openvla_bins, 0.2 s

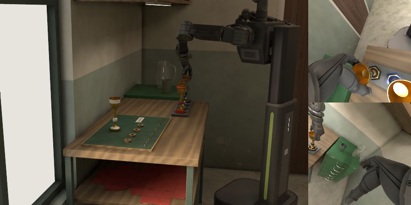R 545 -452 2833, -1 97 23, -90 -11 42, 81, tips 13 -10 103, 18 89 104, 3 90 105, -11 90 102, -24 88 86. L 211 -165 2655, -26 97 -4, -63 -20 -75, 64, tips 13 -1 105, 20 -78 105, 5 -78 106, -8 -34 52, -18 -33 48. Base. Camera 1394, 1 -97 -23

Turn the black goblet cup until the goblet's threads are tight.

128 128 128 128 128 128 255 128 128 128 128 128 128 128 128 128 128 128 128 128 128 128 128 128 128 129 40 108 207 128 128 128 128 128 128 128 128 128 128 128 129 128 129 129 128 128 128
